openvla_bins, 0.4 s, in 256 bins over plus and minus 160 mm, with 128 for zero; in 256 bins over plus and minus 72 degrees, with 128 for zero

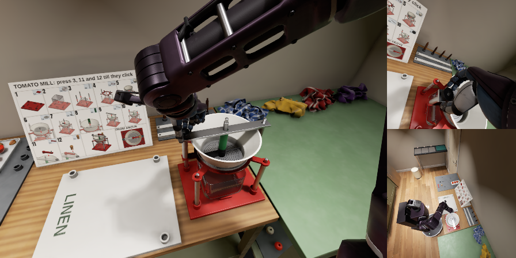R -21 6 412, 0 76 65, 31 -62 72, 35, tips 12 15 104, 20 63 105, 5 62 105, -9 34 50, -18 34 45. Base. Head -14 41. Camera 530, 0 -75 -66

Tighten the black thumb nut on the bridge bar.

128 128 128 128 65 73 100 128 129 128 128 128 128 128 127 128 128 128 129 128 128 128 128 128 128 128 128
